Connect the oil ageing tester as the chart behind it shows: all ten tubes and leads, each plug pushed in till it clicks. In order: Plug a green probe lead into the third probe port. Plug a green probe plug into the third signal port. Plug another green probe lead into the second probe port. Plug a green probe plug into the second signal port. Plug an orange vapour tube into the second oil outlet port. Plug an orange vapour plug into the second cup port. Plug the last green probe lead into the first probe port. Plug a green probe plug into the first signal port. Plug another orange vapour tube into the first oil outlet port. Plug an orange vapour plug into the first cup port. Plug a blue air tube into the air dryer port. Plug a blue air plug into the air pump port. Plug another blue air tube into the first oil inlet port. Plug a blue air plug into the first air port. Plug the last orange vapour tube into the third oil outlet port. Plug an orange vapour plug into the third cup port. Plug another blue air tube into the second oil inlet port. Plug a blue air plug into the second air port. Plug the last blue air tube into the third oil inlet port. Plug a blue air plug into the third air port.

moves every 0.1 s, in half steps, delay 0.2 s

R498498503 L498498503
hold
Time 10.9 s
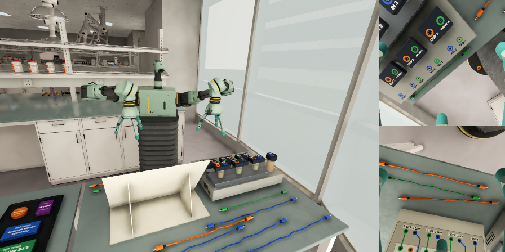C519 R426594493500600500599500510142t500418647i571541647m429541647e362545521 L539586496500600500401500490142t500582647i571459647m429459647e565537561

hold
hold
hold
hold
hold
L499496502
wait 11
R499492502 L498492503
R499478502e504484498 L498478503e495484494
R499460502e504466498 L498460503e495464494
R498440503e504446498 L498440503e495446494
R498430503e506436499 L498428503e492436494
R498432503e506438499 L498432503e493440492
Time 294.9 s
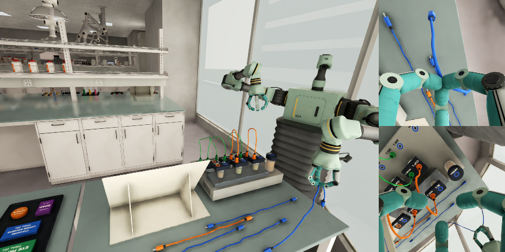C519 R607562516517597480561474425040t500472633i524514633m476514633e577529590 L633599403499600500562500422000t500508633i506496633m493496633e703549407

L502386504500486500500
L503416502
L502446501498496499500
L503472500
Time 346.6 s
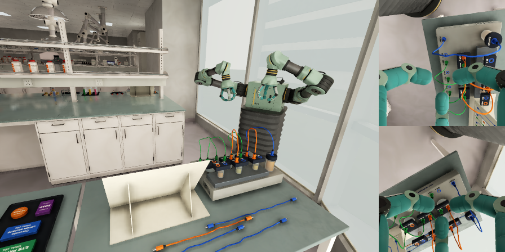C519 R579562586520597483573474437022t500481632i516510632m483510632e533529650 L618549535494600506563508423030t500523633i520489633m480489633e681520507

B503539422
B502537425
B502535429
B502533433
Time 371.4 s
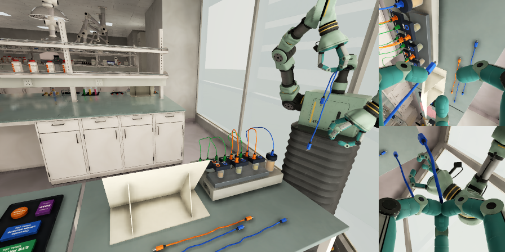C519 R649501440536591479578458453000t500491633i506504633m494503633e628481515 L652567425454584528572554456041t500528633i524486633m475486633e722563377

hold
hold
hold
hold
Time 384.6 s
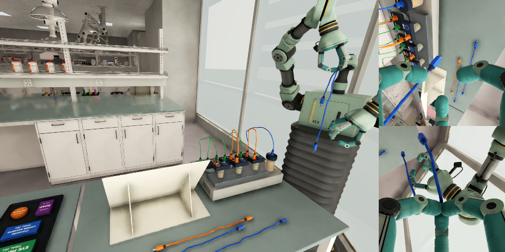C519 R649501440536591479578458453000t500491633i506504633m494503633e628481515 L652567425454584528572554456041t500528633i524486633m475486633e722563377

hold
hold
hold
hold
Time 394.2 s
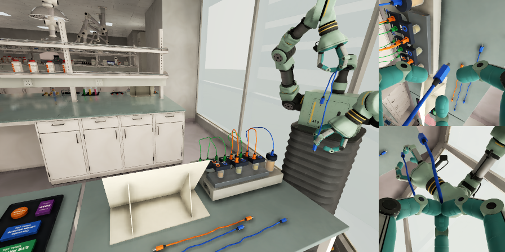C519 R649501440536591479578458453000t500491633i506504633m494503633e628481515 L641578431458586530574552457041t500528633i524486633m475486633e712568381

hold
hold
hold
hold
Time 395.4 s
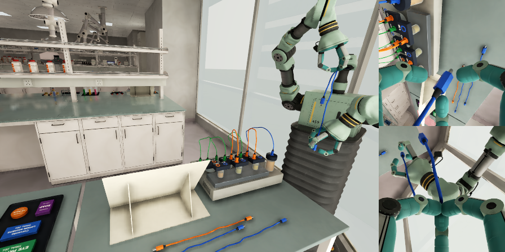C519 R649501440536591479578458453000t500491633i506504633m494503633e628481515 L639581432458586530574552457041t500528633i524486633m475486633e711570382

hold
L501496506t500495500i497502500m503502500
L500496507t500494500i495503500m504502500
Lm504502500
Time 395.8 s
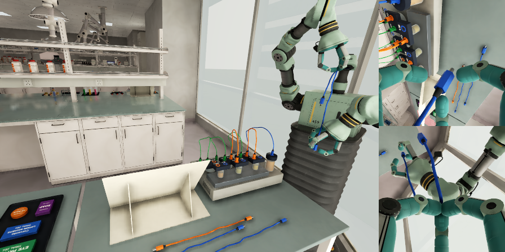C519 R649501440536591479578458453000t500491633i506504633m494503633e628481515 L639581432458586530574552457039t500527633i524486633m476486633e711570382

Lt500496500i495502500m504502500
Li495502500m504502500
Lt500497500i495503500m504502500
Lt500497500i495503500m504503500
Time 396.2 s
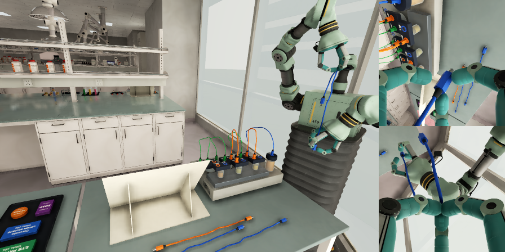C519 R649501440536591479578458453000t500491633i506504633m494503633e628481515 L639580432458586530574552457027t500521633i518489633m481489633e711570382

Lt500496500i495503500m504503500
Lt500496500i495503500m504503500
Lt500496500i495503500m505502500
Lt500495500i495503500m505502500
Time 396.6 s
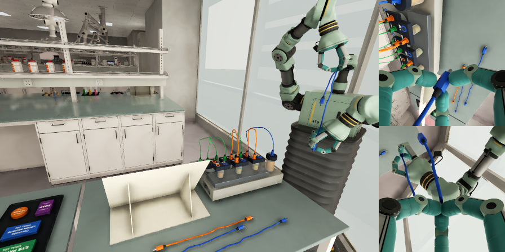C519 R649501440536591479578458453000t500491633i506504633m494503633e628481515 L639580432458586530574552457015t500516633i512493633m486492633e711570382

Lt500495499i500500499m500500499
Lt500497497i494503495m505503496
Lt500492493i486508488m514508489
Lt500487489i479512481m521511482
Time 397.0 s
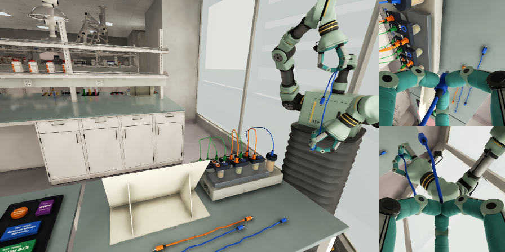C519 R649501440536591479578458453000t500491633i506504633m494503633e628481515 L639580432458586530574552457010t500513632i510494632m487493632e711570382

Lt500486489i479512481m521511482
hold
Li480511482
B500499499
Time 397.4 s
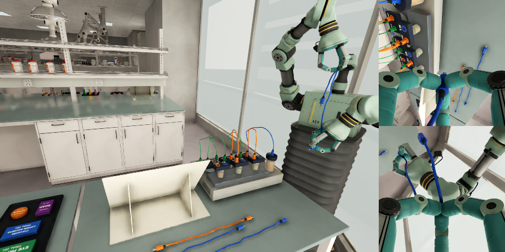C519 R649501440536591479578458453000t500491633i506504633m494503633e628481515 L639580432458586530574552457008t500513632i509495632m488495631e711570382

Lm521510483 B499498499
B499497498
B499496498
B498494497
B498493497
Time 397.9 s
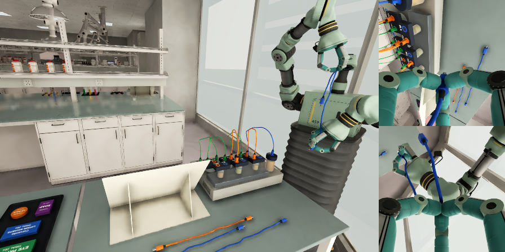C519 R649501441536591479577458453000t500491633i506504633m494503633e627481516 L639580433458586530574552457008t500513632i509495632m488495631e710570383

B498492496
B498492495
B497491495
B496490495
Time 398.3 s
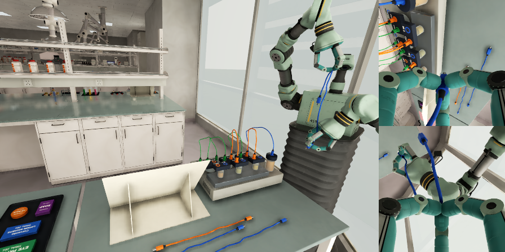C519 R647501445536591478577458452000t500491633i506504633m494503633e626481520 L637580437458586530573552456008t500513632i509495632m488495631e707570386

B496489495
B497489494
B497489494
Lt500485488m521509483 B496489494
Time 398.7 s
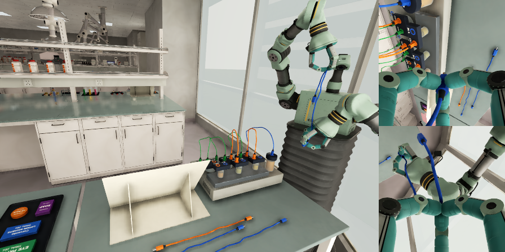C519 R644501450535591478576458451000t500491633i506504633m494503633e625481525 L634580443458586531573552455008t500513632i509495632m488495631e704570390

B496489494
B497490494
R504498505 B497490495
B497490495
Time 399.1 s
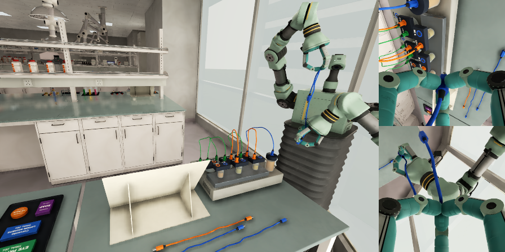C519 R641501456535591477575458449000t500491633i506504633m494503633e623481531 L631580448459586532572552454008t500513632i509495632m488494631e700570395

B497491495
B498492495
B498493496
B498494497
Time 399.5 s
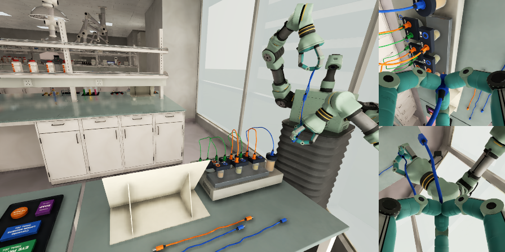C519 R639501460535591477575458448000t500491633i506504633m494503633e622481536 L628580453460586532571552453008t500513632i509495632m488494631e697570399

B498495498
B499496498
B499497498
hold
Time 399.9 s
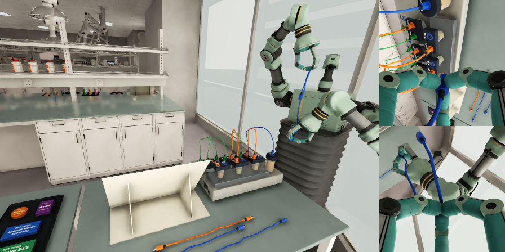C519 R638501463535591476574458448000t500491633i506504633m494503633e621481539 L627580456460586533571552452008t500513632i509495632m488494631e695570401

hold
hold
B500499500
hold
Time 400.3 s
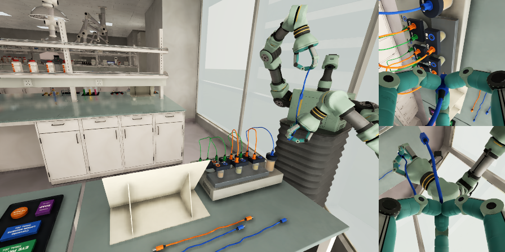C519 R638501464535591476574458448000t500491633i506504633m494503633e621481539 L627580456460586533571552452008t500513632i509495632m488494631e695570401

Li480510483m522508483 B500498499
B499498499
B499497499
B499498499
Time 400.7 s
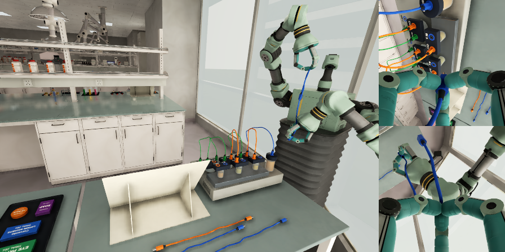C519 R637501464535591476574458447000t500491633i506504633m494503633e621481540 L627580457460586533571552452008t500512632i509495632m488494631e694570402

B499497498
B499497498
B499496498
B499496498
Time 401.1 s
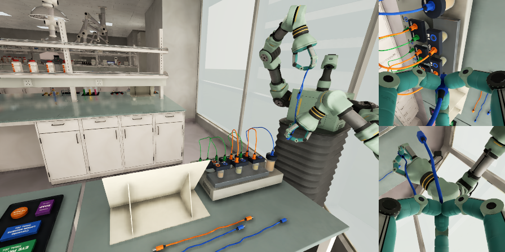C519 R637501465534591476574458447000t500491633i506504633m494503633e621481542 L626580458460586533571552452008t500512632i509495632m488494632e693570403

B499496498
B499496498
B498496498
B498495497
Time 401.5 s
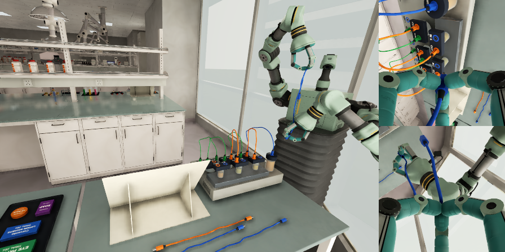C519 R636501468534591476574458447000t500491633i506504633m494503633e620481544 L625580461460586533570552451008t500512632i509495632m488494632e692570405

B498495497
B499495497
B498495497
B498494497
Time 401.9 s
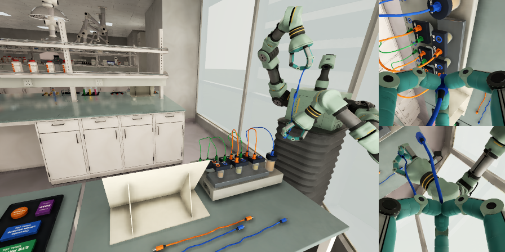C519 R635501470534591476573458446000t500491633i506504633m494503633e620481546 L624580463460586533570552451008t500512632i509495632m488494632e691570407

B498494497
B499494497
B499495497
B498494497
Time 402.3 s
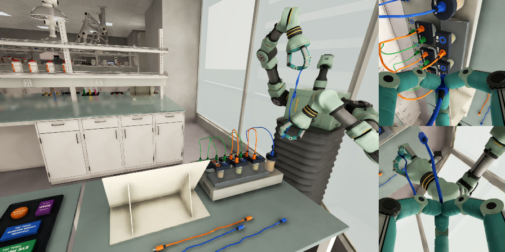C519 R633501473534591476573458446000t500491633i506504633m494503633e619481549 L623580466461586534570552450008t500512632i509495632m488494632e689570409

B498494497
B498494497
B498495497
B498495497
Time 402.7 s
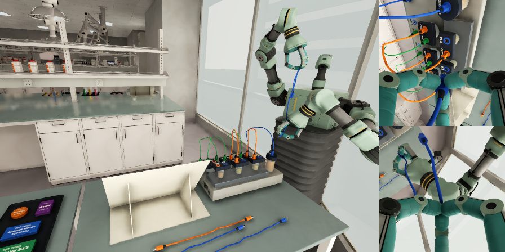C519 R632501475534591475572458445000t500491633i506504633m494503633e618481552 L621580469461586534569552449008t500512632i509495632m488494632e687570412

B499495497
B499495497
B498495498
B498495498
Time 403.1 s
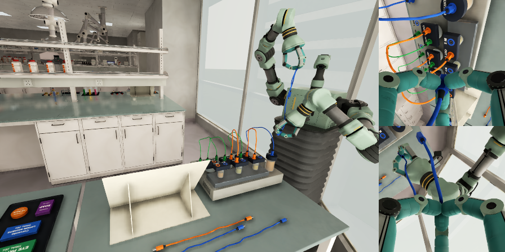C519 R631501479533591475572458444000t500491633i506504633m494503633e618481555 L620580472461586534569552449008t500512632i509495632m488494632e685570414

B499495498
B499495497
Lt500486487m523508482 B499496497
B498496498
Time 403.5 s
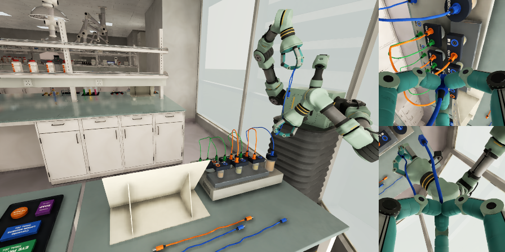C519 R630501481533591475571458444000t500491633i506504633m494503633e617481558 L619580474461586535568552448008t500512632i509495632m488494632e684570416

B499496498
B499496499
B499497498
hold
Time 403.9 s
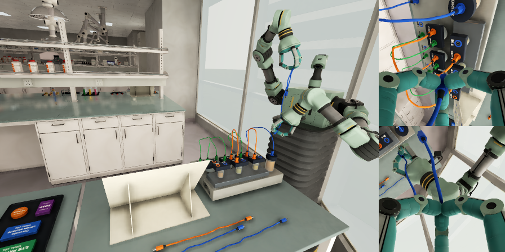C519 R629501483533591475571458443000t500491633i506504633m494503633e617481560 L618580477462586535568552448008t500512632i509494632m488494632e683570418

B499498499
B500498499
hold
B500499499
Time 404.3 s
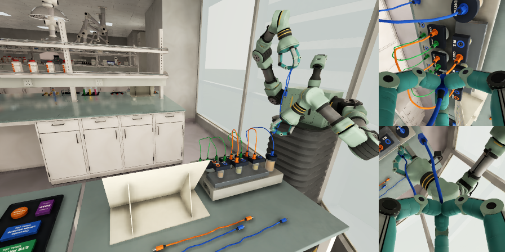C519 R629501484533591474571458443000t500491633i506504633m494503633e617481561 L618580478462586535568552448008t500512632i509494632m488494632e682570419

hold
hold
B500499500
hold
